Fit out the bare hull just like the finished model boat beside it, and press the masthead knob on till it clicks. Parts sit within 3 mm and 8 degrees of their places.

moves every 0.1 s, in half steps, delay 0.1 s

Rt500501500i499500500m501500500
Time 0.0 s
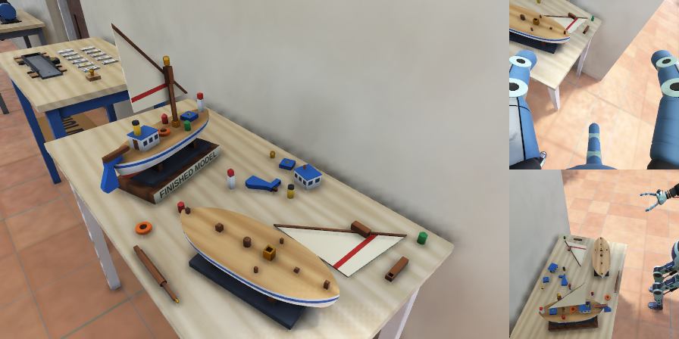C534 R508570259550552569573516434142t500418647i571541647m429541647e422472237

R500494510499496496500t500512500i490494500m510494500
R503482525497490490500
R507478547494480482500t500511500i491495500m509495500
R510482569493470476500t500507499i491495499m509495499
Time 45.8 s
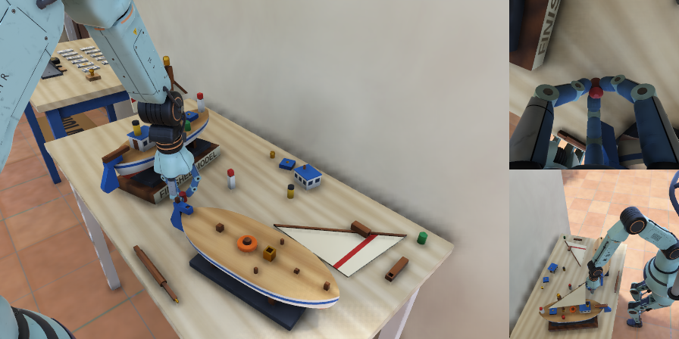C534 R454635424504599513583504445013t500488646i514508646m488507646e439502372

R557424469551496478500
R565434461545496473500t500510495i486492492m514493492
R576438455538496468500t500511495i484491491m516492491
R584444449526498464500
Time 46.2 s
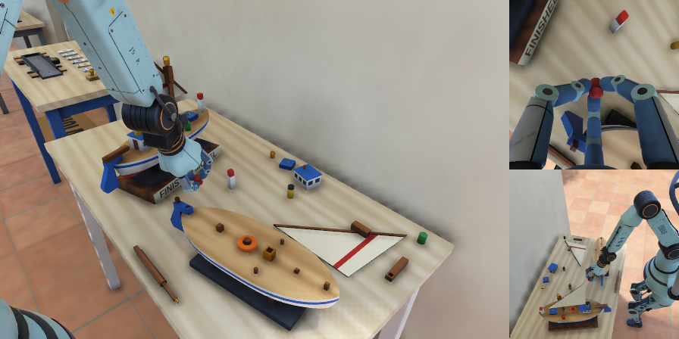C534 R467619417519586547586508450012t500488646i514508646m488507646e438488354

R583450448514498465500
R581456445502498469500t500511494
R580462440490498475500
R579466436477498485500
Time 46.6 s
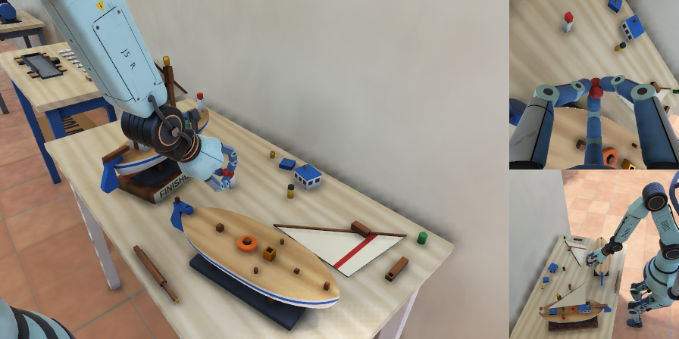C534 R485608406537575554588491453012t500488646i514508646m488507646e439482342

R575470434470498492500
R556480450474500499500
R534490468481500504500
R527494473482502506500
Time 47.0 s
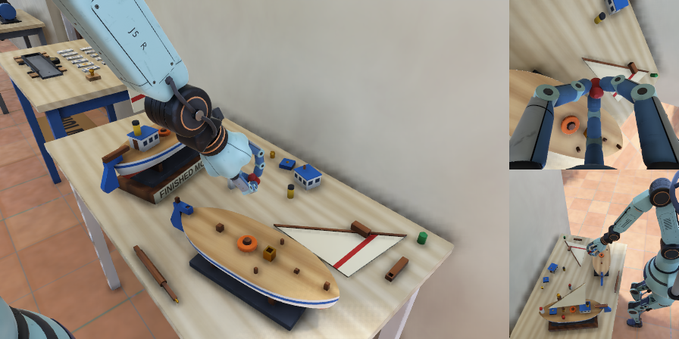C534 R499603393540582540588479457012t500488646i514508646m488507646e438479334

R529496472483502507500
R527496473486500508500
R532498465482500513500
R543506450472500523500
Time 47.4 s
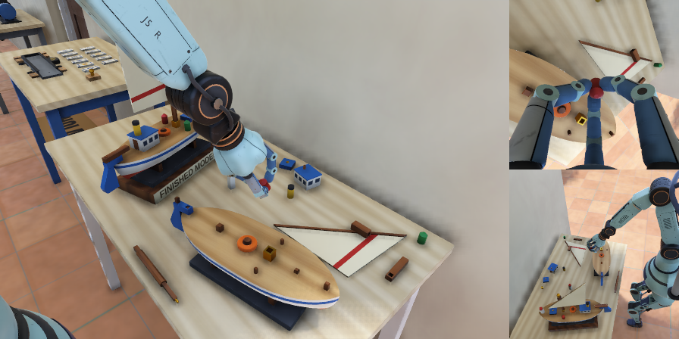C534 R504602387535588530589479459012t500488646i514508646m488507646e439479333

R549520441464500533500
R543540447465500540500
R531554461471500538500
R516558478479498530500
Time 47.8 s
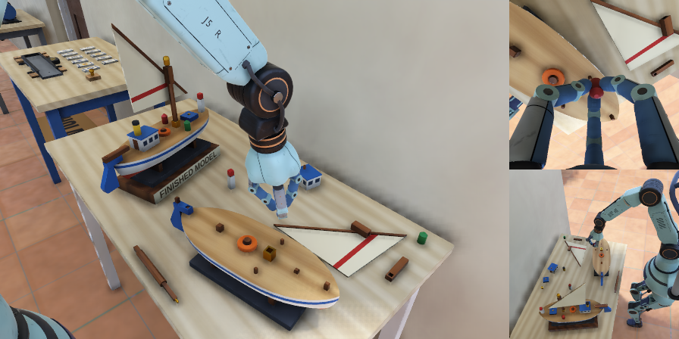C534 R512608375511599508593493463012t500488646i514508646m488507646e449484336

R507544493487496517500
R500522497493498507500
hold
hold
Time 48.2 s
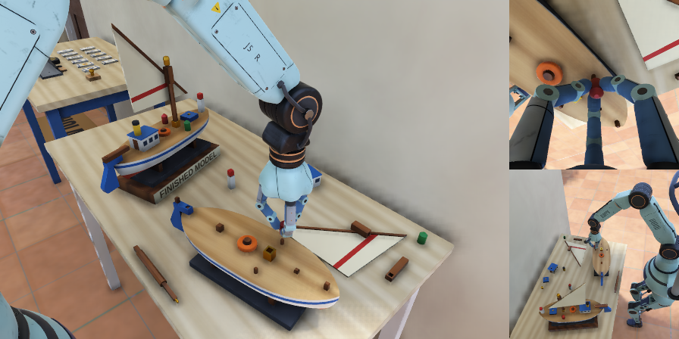C534 R514616373500600500594500465012t500488646i514508646m488507646e460492341

hold
R498506497499500498500
R495512493498500497500
R497516495t500510495i484491490m516493491
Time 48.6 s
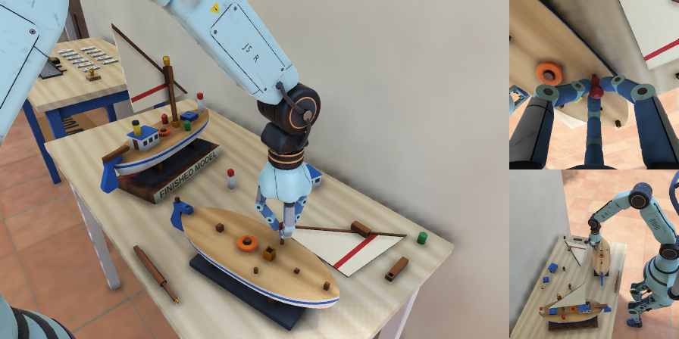C534 R513617373500600499594499465012t500488646i514508646m488507646e460492341

R499516498
R500516500
R500516500
R500514500
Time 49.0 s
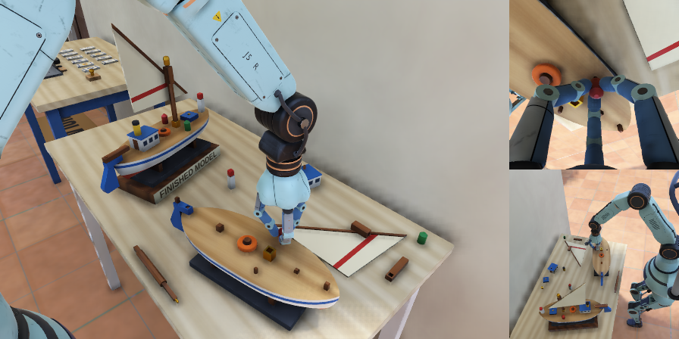C534 R513620372501600499594498465012t500488646i514508646m488507646e461493342

R500512500
R500510500
R500508500
hold
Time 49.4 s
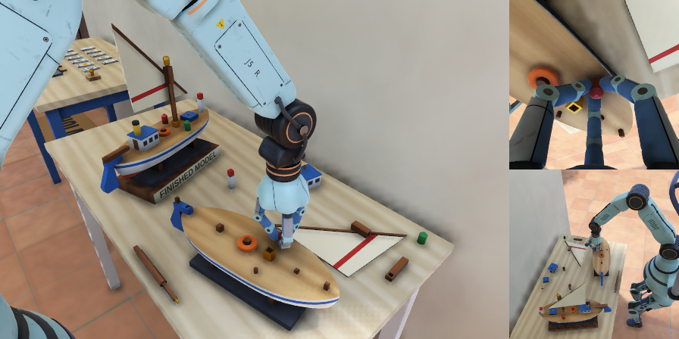C534 R513622372501600499594498465012t500488646i514508646m488507646e462495343

hold
Rt500505498i491496496m508496496
Rt500499500i499500500m501500500
R499498498t500498500i502501500m498501500
R499494498t500496500i503502500m497502500
R500482500t500490500i507504500m493504500
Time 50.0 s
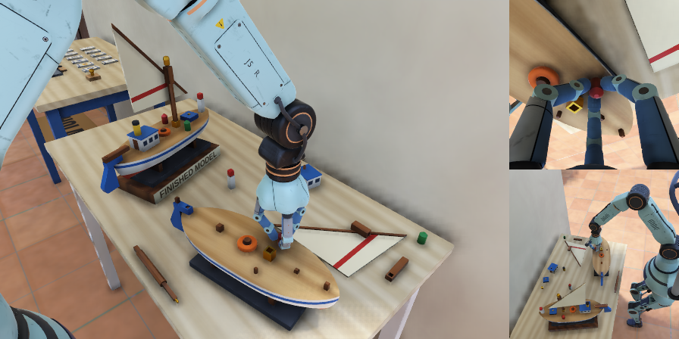C534 R513622372501600499594498465016t500486646i516509646m486508646e462495343

R500468500t500490500i508505500m492504500
R500464500i504502500m494503500
R500468500
R501482502i498499500
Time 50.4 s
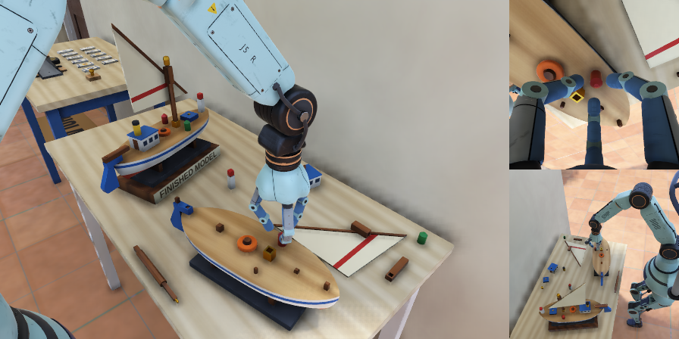C534 R513616372501600499594498465033t500476646i522513646m479512646e459492341

R500494500
hold
hold
R505494514510488486500t500487500i511507500m489507500
R507490527518476470500t500476500i521512500m480512500
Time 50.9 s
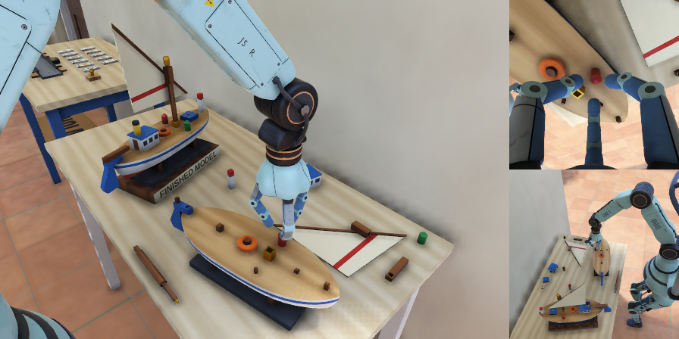C534 R513614372501600499594498465032t500476646i521512646m479512646e458491340

R506488533520468463500
R508492531521466460500t500487500m487507500
R510496532519464457500
R509496530514464458500i502501500
